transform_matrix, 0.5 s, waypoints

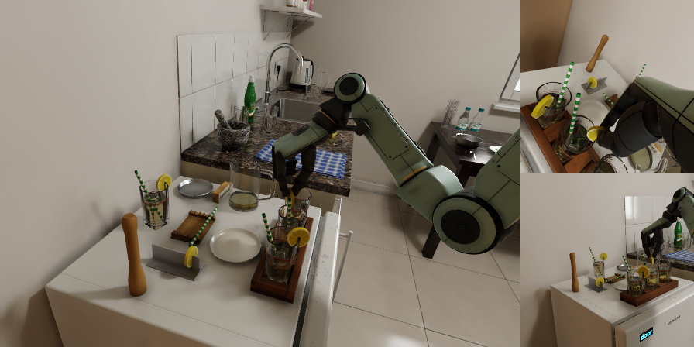R 490 -173 172, -4 7 -100, 91 42 0, 0, tips 19 44 148, 22 65 150, 8 53 77, -13 51 68. Camera 407 459 527, 22 -87 -45, -95 -29 9
matrix: -0.423 0.906 -0.036 0.490 0.903 0.424 0.074 -0.173 0.082 -0.001 -0.997 0.172; gripper: 0.000; thumb: 0.019 0.044 0.148; index: 0.022 0.065 0.150; middle: 0.008 0.053 0.077; ring: -0.013 0.051 0.068

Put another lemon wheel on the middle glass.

matrix: -0.423 0.906 -0.034 0.490 0.903 0.424 0.072 -0.173 0.079 0.000 -0.997 0.148; thumb: 0.020 0.051 0.146; index: 0.023 0.058 0.148
